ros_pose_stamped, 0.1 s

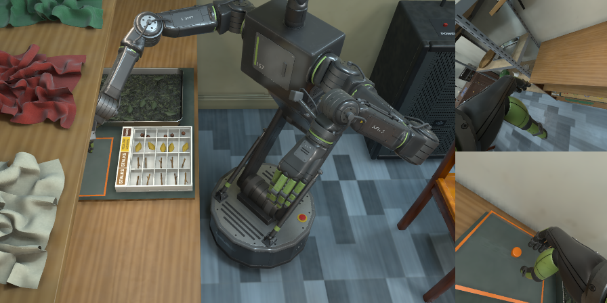R 678 -296 82, 1 -1 -100, 69 -72 2, 47, tips 15 16 124, 21 78 126, 4 78 125, -13 78 122, -28 81 109. L 463 376 384, 0 0 -100, -100 0 0, 96, tips 15 12 123, 21 -106 124, 4 -106 125, -13 -107 122, -28 -104 102. Base. Camera 1019 697 1231, -47 -44 -77, -72 69 5
right_pose: {position: {x: 0.6776, y: -0.2956, z: 0.0823}, orientation: {x: 0.929, y: 0.371, z: 0.002, w: 0.008}}
right_gripper: {position: 0.0471}
right_thumb: {thumb_x: 0.0149, thumb_y: 0.0157, thumb_z: 0.1244}
right_index: {index_x: 0.0207, index_y: 0.0778, index_z: 0.1258}
right_middle: {middle_x: 0.0041, middle_y: 0.0777, middle_z: 0.1252}
right_ring: {ring_x: -0.0125, ring_y: 0.0784, ring_z: 0.1219}
right_little: {little_x: -0.0275, little_y: 0.0807, little_z: 0.1094}
left_pose: {position: {x: 0.4626, y: 0.3758, z: 0.3843}, orientation: {x: 0.707, y: -0.707, z: -0.001, w: 0.001}}
left_gripper: {position: 0.0960}
left_thumb: {thumb_x: 0.0151, thumb_y: 0.0120, thumb_z: 0.1231}
left_index: {index_x: 0.0211, index_y: -0.1057, index_z: 0.1242}
left_middle: {middle_x: 0.0040, middle_y: -0.1062, middle_z: 0.1253}
left_ring: {ring_x: -0.0125, ring_y: -0.1069, ring_z: 0.1215}
left_little: {little_x: -0.0281, little_y: -0.1044, little_z: 0.1022}
base: {forward: 0.0000, left: 0.0000, turn_left: 0.000}

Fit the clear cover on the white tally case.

right_pose: {position: {x: 0.6792, y: -0.2948, z: 0.0803}, orientation: {x: 0.929, y: 0.371, z: 0.002, w: 0.008}}
right_gripper: {position: 0.0469}
right_thumb: {thumb_x: 0.0149, thumb_y: 0.0157, thumb_z: 0.1245}
right_index: {index_x: 0.0206, index_y: 0.0780, index_z: 0.1258}
right_middle: {middle_x: 0.0041, middle_y: 0.0777, middle_z: 0.1257}
right_ring: {ring_x: -0.0126, ring_y: 0.0788, ring_z: 0.1219}
right_little: {little_x: -0.0273, little_y: 0.0810, little_z: 0.1094}
left_pose: {position: {x: 0.4627, y: 0.3759, z: 0.3843}, orientation: {x: 0.707, y: -0.707, z: -0.002, w: 0.001}}
base: {forward: 0.0000, left: 0.0002, turn_left: 0.000}
